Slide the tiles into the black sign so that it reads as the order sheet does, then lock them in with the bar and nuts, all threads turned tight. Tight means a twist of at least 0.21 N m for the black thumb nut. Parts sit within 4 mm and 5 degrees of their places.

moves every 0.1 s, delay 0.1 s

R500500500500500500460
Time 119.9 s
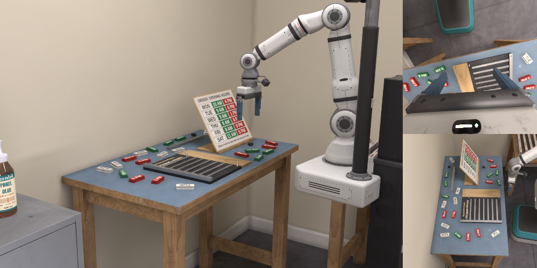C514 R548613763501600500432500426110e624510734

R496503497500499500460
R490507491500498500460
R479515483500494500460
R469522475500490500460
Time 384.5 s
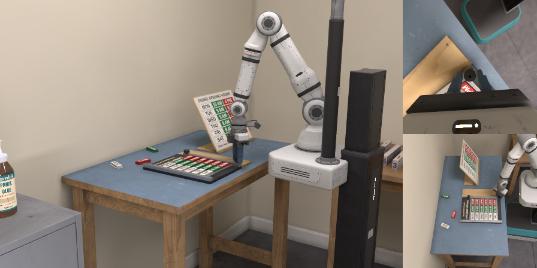C514 R538664775500600500556500417035e566517769

R500499500501436500500
R500499500500436500500
R500500500500437500500
R500500500500437500500
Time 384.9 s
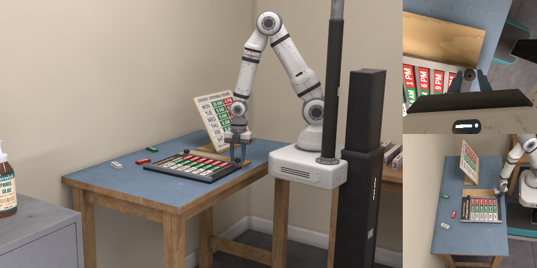C514 R538664775500600500600500491035e566517769

R500500500500436500500
R500499500500436500500
R501499500500436500500
R501500500500450500500
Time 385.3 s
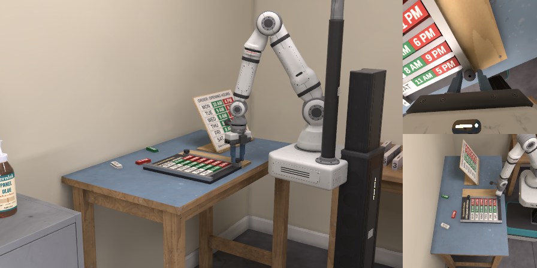C514 R538663775500600500577500564035e566517769

R500500500500473500500
hold
hold
hold
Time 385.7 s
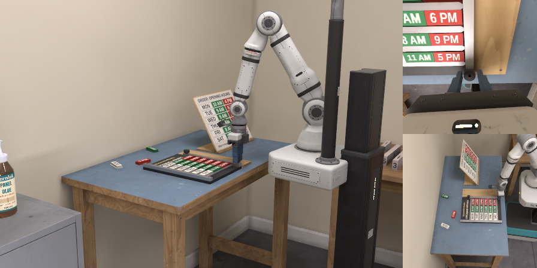C514 R539663775501600500550500586035e567517769

R500500500500501500465
hold
hold
hold
hold
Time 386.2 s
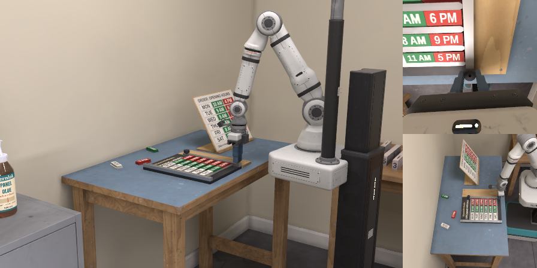C514 R538663775501600500551500586027e566517769

hold
R500500500500512500500
R500500500500534500500
R500500500500552500500
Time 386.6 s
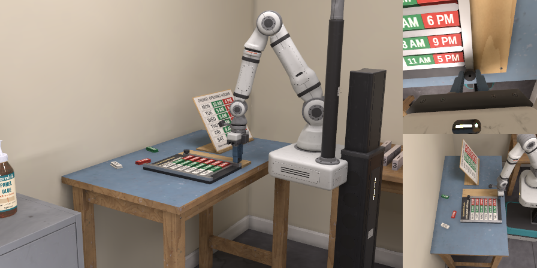C514 R538663775501600500560500580026e566517769

R500500500500558500500
R500500500500559500500
R500500500500559500500
R501500500500560500500
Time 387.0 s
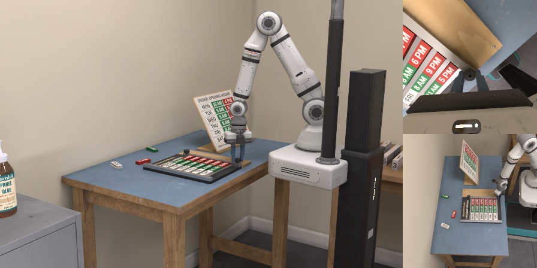C514 R538663775500600500600500502026e566517769

R501500500500560500500
R501500500500559500500
R501500500500559500500
R501500500500559500500
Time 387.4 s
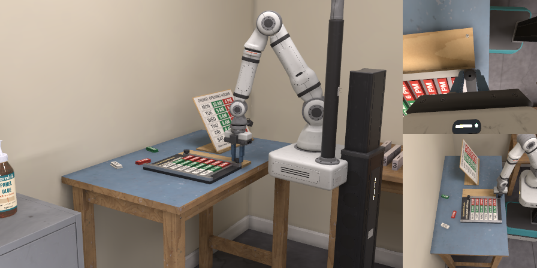C514 R538663775500600500576500435026e566517769

R501500500500560500500
R501500500500560500500
R501500500500560500500
R501500500500559500500
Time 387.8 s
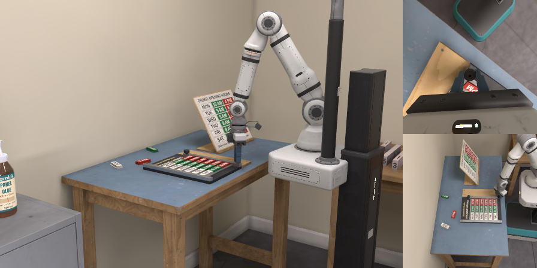C514 R538664775500600500503500400026e566517769

R501500500500559500500
R501500500500559500500
R501500500500559500500
R501500500500560500500
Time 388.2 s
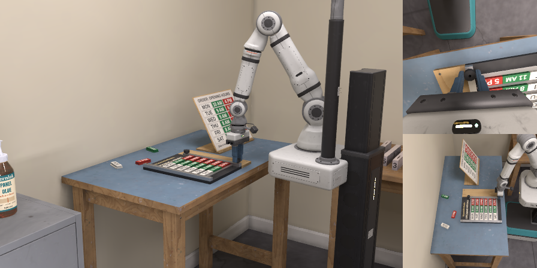C514 R538664775500600500422500437026e566517769

R501500500500560500500
R501500500500559500500
R501500500500559500500
R501500500500559501500
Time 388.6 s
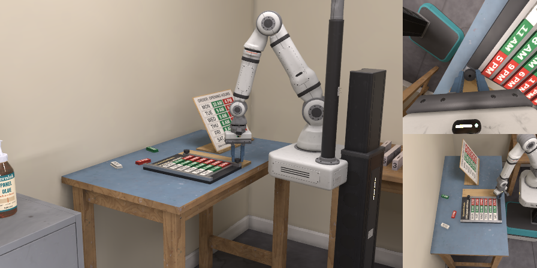C514 R538664775501600500401501515026e566517769

R501500500500560501500
R501500500500560500500
R501500500500560500500
R501500500500559500500
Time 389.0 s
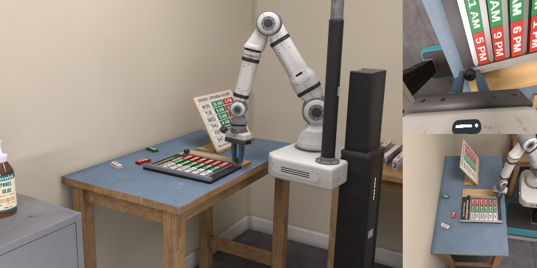C514 R538664775500600500445500583026e566517769

R500500500500559500500
R500500500500547500500
R500500500500525500500
hold
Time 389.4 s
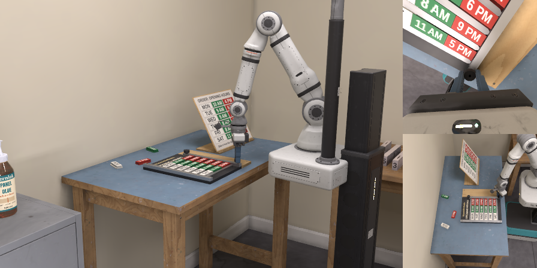C514 R538664775501600500504500600026e566517769

hold
hold
R500500500500500500510
R500500500500500500508
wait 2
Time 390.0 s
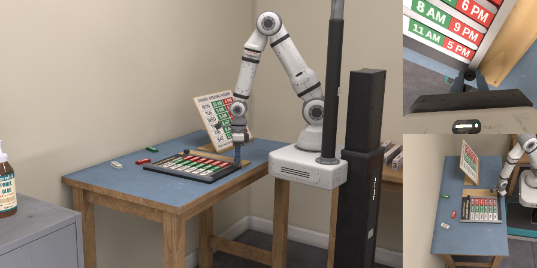C514 R538664775501600500504500600030e566517769

hold
hold
R500500500500487500500
R500500500500464500500
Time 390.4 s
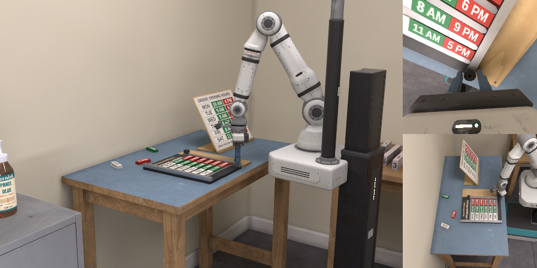C514 R538664775501600500503500600034e566517769

R501500500500446500500
R501499500500439500500
R500499500500438500500
R500500500500438500500
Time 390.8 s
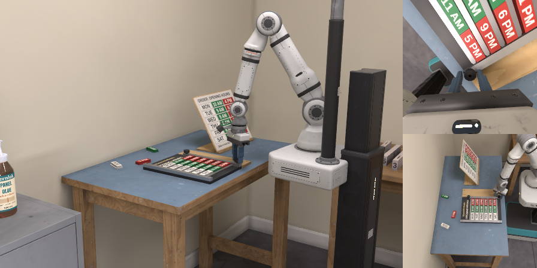C514 R539664775500600500436500577034e566517769

R500500500500437500500
R500500500500437500500
R500500500500438500500
R500500500500438500500
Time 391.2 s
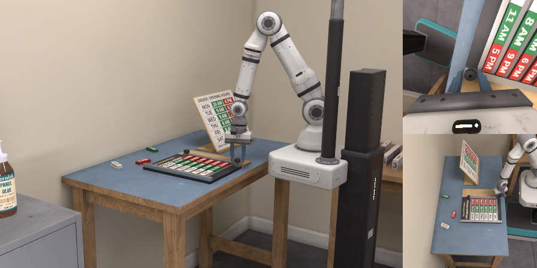C514 R539664775500600500401500511034e566517769

R500500500500438500500
R500499500500438500500
R500500500500438500500
R500500500501437500500
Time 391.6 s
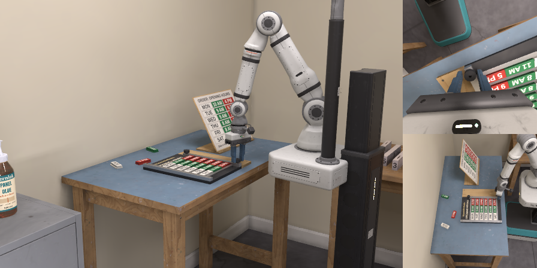C514 R539664775500600500435500424034e566517769

R500500500501437500500
R500499500500438500500
R500500500500438499500
R500500500500438500500
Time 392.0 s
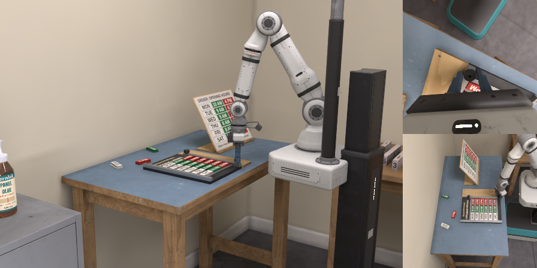C514 R539664775500600500506500400034e566517769

R500500499501438500500
R501499500500438500500
R501500500500437500500
R500500500500438500500
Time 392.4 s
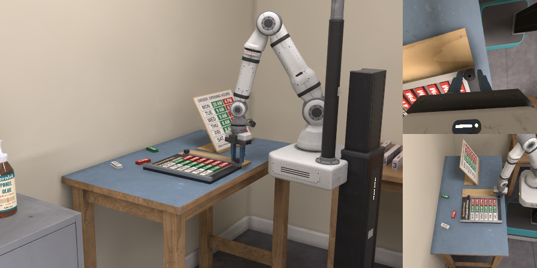C514 R539664775501600500586499449034e566517769

R500500500501438500500
R500500500500438500500
R500500500500437500500
R500500500500438500500
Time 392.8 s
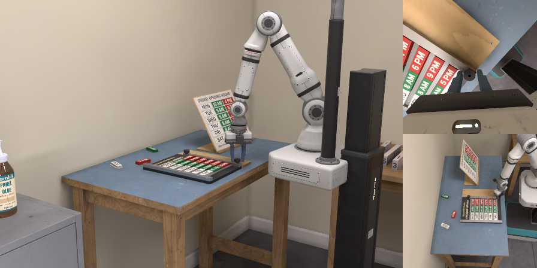C514 R539664775501600500595500532034e566517769

R500500500500451500500
R500500500500474500500
hold
hold
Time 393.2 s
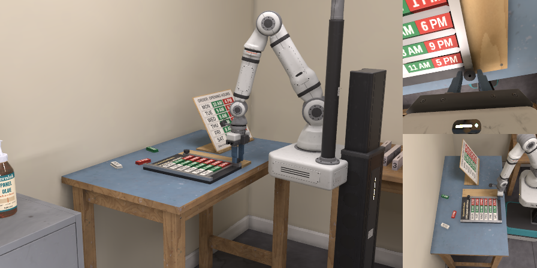C514 R539664775501600500563500577034e566517769

R500499500500500500500
hold
hold
R500500500500500500465
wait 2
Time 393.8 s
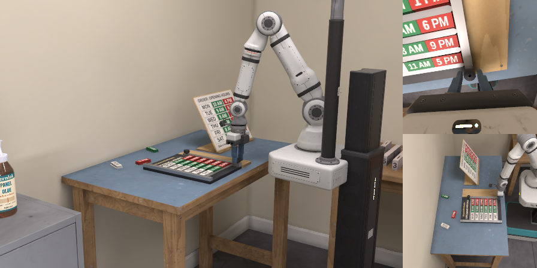C514 R538664775501600500563500578029e566517769

hold
R501500500500504500500
R501500500500524500500
R500500500500546500500
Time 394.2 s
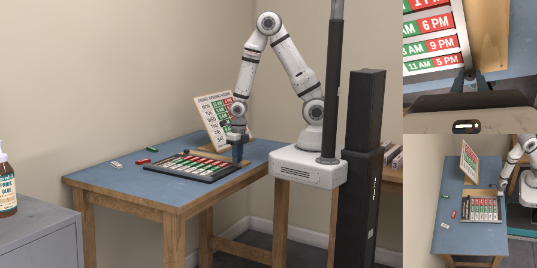C514 R538664775500600500566500575027e566517769

R500500500500559500500
R500500500500562500500
R500500500500562500500
R500500500500562500500
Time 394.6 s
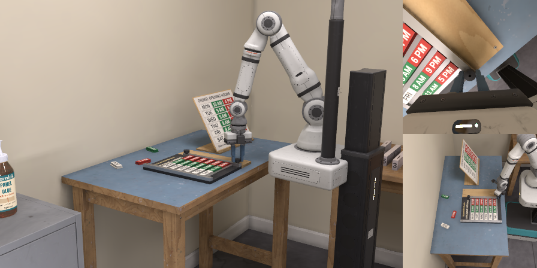C514 R538664775501600500600499504027e566517769

R500500500500562500500
R500500500500563500500
R500500500500562500500
R500500500500562500500
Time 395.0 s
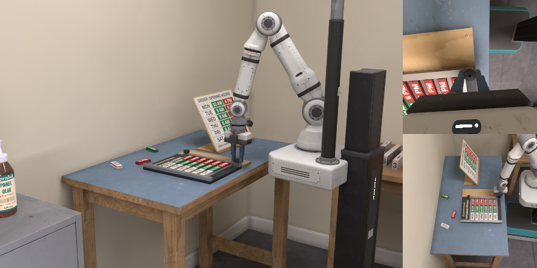C514 R538664775501600500568500426027e566517769

R500500500500562500500
R500500500500562500500
R500500500500562500500
R500500500500562500500
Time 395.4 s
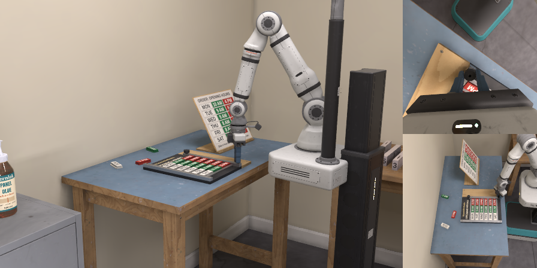C514 R538664775501600500499500400027e566517769

R500500500500562500500
R500500500500562500500
R500500500500562500500
R501500500500562500500
